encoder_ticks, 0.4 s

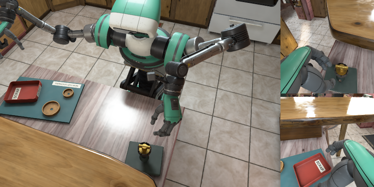R joints 49 69 30 92 -99 100 -148, 489 -505 206, 27 51 -82, 92 -39 7, 85, tips 15 -3 124, 23 96 125, 6 97 126, -10 40 66, -21 39 59. L joints 14 131 26 110 101 -60 96, 575 270 198, 32 -37 -87, -71 -70 3, 28, tips 15 -25 125, 24 -68 125, 6 -68 125, -10 -41 66, -22 -39 60. Torso joints 112. Base. Camera 927 373 887, -54 -25 -80, -41 91 -1
2611,2836,2387,3094,917,3182,361,85,15,-3,124,23,96,125,6,97,126,-10,40,66,-21,39,59,2203,3534,2347,3304,3199,1360,3143,28,15,-25,125,24,-68,125,6,-68,125,-10,-41,66,-22,-39,60,112,0,0,2048

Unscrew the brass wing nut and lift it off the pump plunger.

2614,2847,2378,3085,916,3179,355,85,15,-4,125,23,97,125,6,97,126,-10,40,66,-21,39,59,2018,3663,2477,3121,3237,1229,3004,28,14,-25,124,23,-69,125,6,-68,125,-10,-41,66,-21,-39,60,111,0,0,2048
